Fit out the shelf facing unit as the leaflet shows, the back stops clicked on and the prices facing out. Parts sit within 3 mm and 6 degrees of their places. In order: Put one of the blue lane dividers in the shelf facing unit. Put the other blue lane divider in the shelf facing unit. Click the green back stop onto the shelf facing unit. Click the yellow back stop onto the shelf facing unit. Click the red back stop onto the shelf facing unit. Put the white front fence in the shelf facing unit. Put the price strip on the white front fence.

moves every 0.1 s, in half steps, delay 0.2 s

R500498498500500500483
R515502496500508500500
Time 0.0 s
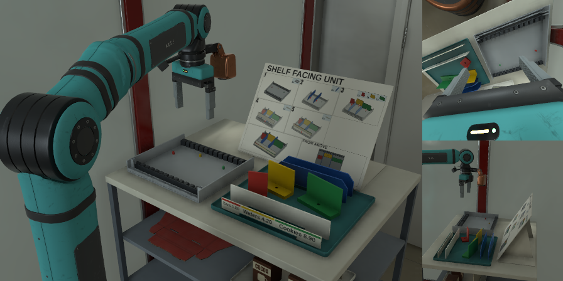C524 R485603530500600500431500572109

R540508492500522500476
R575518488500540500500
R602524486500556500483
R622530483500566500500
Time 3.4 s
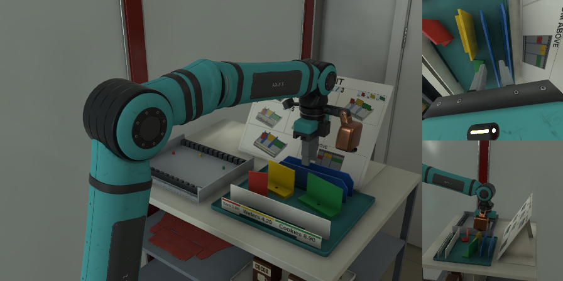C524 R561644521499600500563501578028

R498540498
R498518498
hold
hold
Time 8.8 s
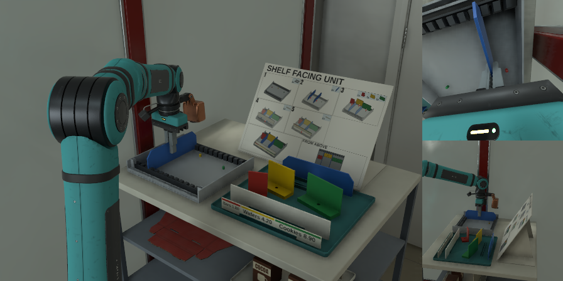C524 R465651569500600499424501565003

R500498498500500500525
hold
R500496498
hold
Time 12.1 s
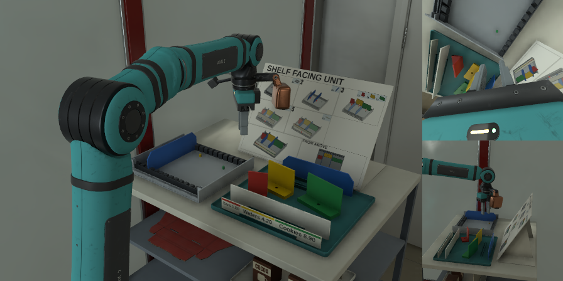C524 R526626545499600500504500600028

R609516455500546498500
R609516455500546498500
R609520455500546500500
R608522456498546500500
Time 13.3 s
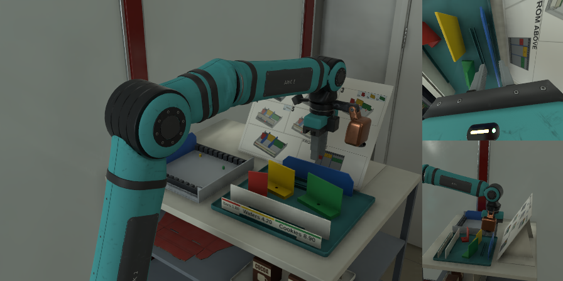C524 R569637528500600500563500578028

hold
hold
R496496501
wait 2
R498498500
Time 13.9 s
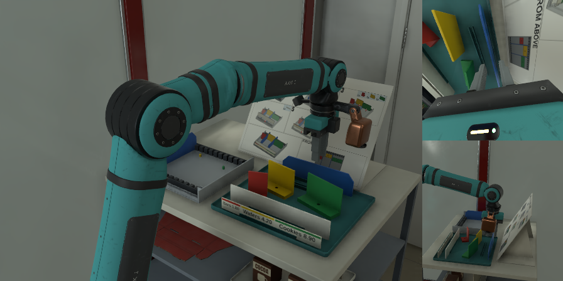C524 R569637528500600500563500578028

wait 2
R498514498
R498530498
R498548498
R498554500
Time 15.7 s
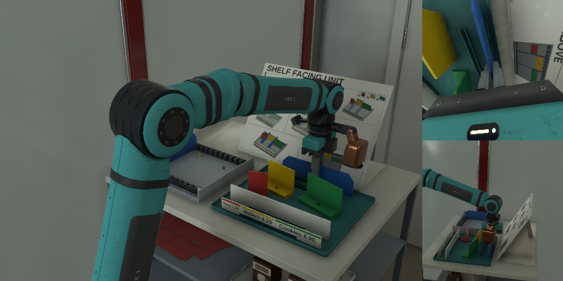C524 R569652528500600500563500578003

hold
R498470498
R496442499
R488404502500494500500
R475386506500488500500
R445384516500472500500
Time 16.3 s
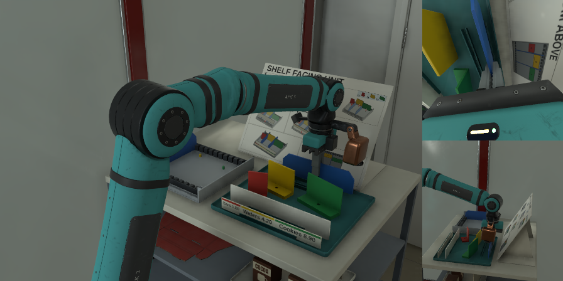C524 R568647528500600500563500578003

R413394525500456500500
R381420536500438500500
R360444540500428500500
R351470545500422500500
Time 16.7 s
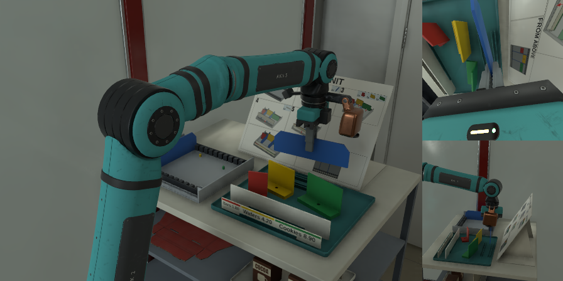C524 R558628531500600500548500588003

R347486546502420502500
R345500546502418502500
R345508546502418502500
R345516546502418500500
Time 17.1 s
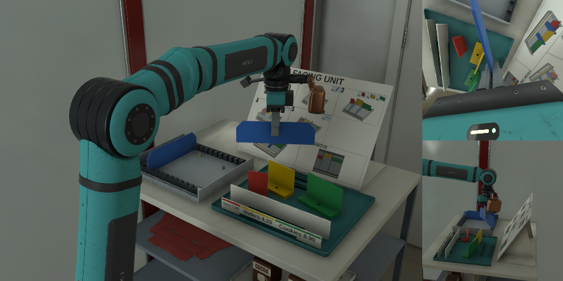C524 R533623539501600499504501600003

R345522546502420502500
R349534545500422502500
R355544544500424502500
R377556535502436502500
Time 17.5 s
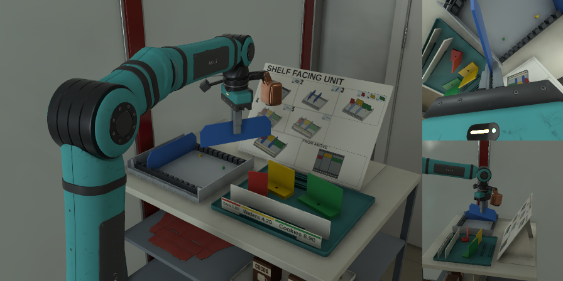C524 R507626547501600500457501590003

R405562527502450502500
R441558515502470502500
R470546507502484500500
R490528500
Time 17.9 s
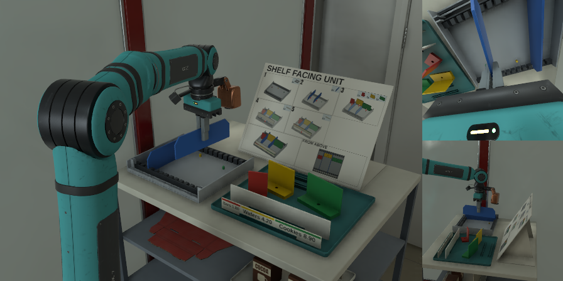C524 R487635554500600500427501568003

hold
hold
hold
hold
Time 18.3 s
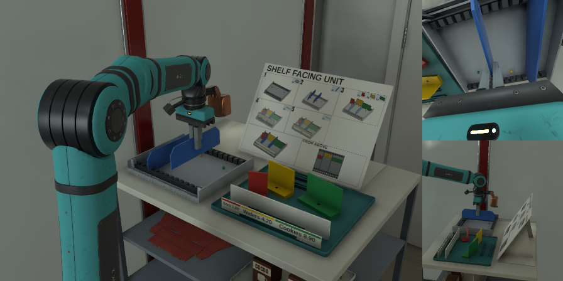C524 R485640554500600500424500565003

hold
hold
R501498496
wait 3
R501516496
R501534496
R501542496
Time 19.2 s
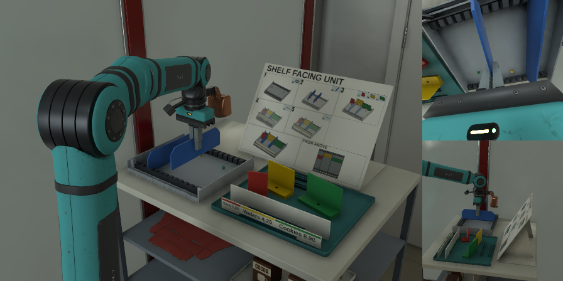C524 R485641554500600500424500565003

R500534498500500500500
R500528498
R500524498
R500520498
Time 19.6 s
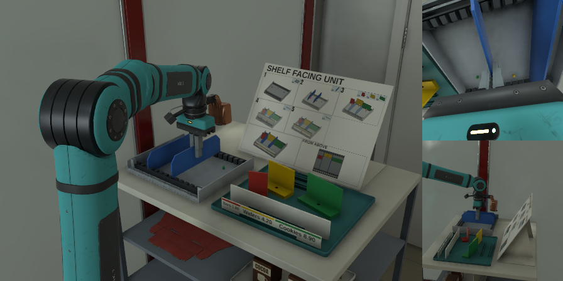C524 R485649554500600500424500565003

R500516498
hold
hold
R500498498500500500500
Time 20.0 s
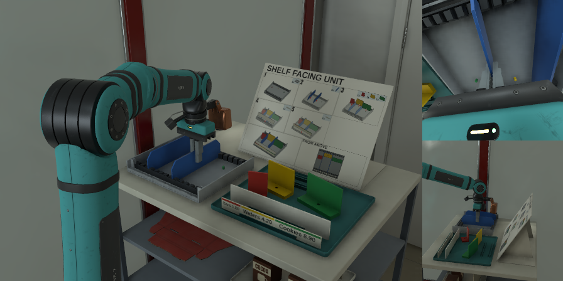C524 R485651554500600500424500565003

hold
hold
R501498496500500500525
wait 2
R500496498
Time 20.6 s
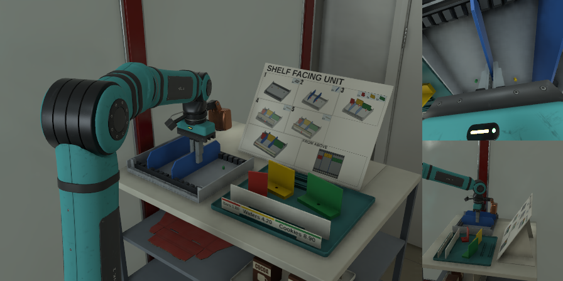C524 R485652554500600500424500565026

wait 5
R500470498
R503442496
R507408491500496500500
R519392485500492500500
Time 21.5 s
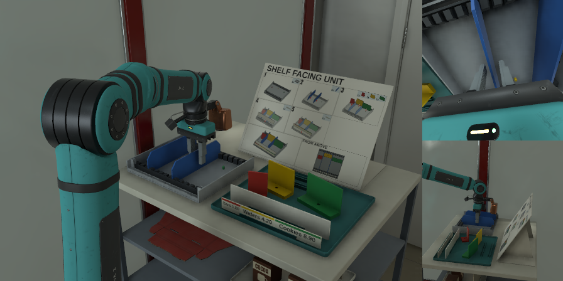C524 R485650554500600500424500565028

R541390470500480500500
R566400456500470500500
R586424441500460500500
R599446435500454500500
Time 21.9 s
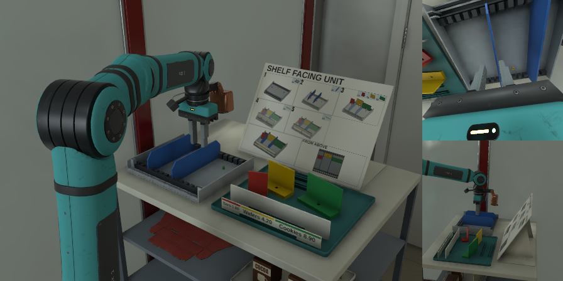C524 R491630550500600500418500557028

R604468430500452500500
R606480430500452500500
R604492430500452498500
R604500430498452498500
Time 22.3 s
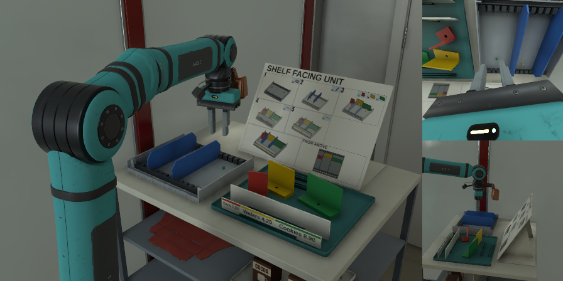C524 R508623539500600500406500533028

R604506430498450498500
R604510432498450500500
R604512432500452500500
R604514432500452500500
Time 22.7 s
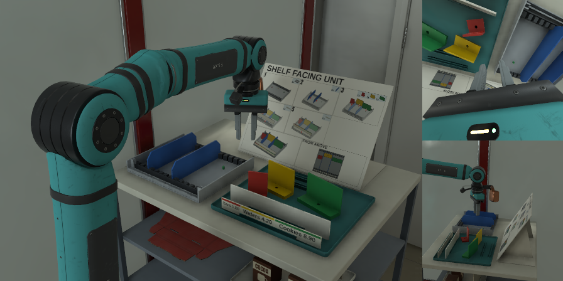C524 R524624529500600500400500508028

R606514430500452498500
R606516430500452498500
R604518430500452498500
R602520431498452498500
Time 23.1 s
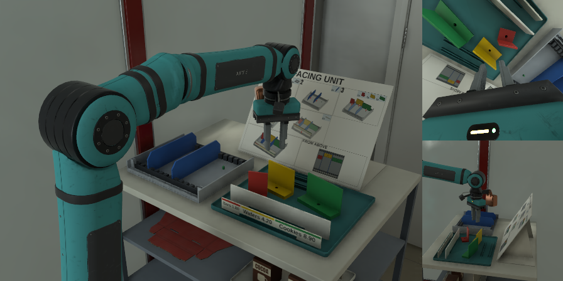C524 R545627516500600501403500475028

R600524433498452498500
R593528438498456500500
R570528454500468500500
R543524470500480500500
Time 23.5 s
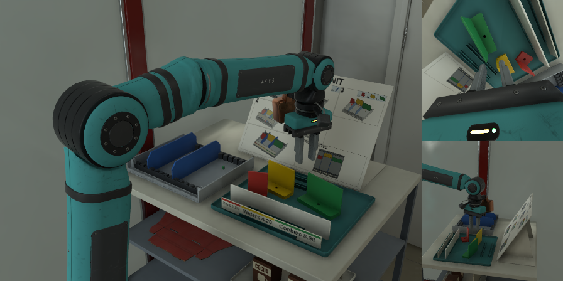C524 R562631505500600500414500449028

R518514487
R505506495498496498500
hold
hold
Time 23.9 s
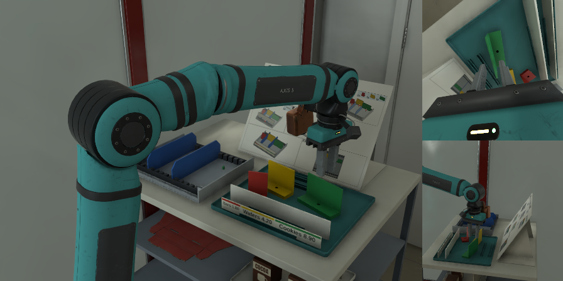C524 R568635501499600501419500442028

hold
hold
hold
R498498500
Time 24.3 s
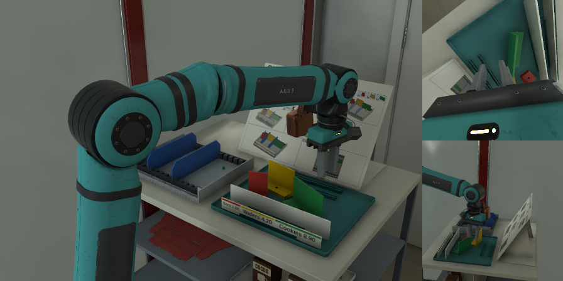C524 R568635501500600500419500441028

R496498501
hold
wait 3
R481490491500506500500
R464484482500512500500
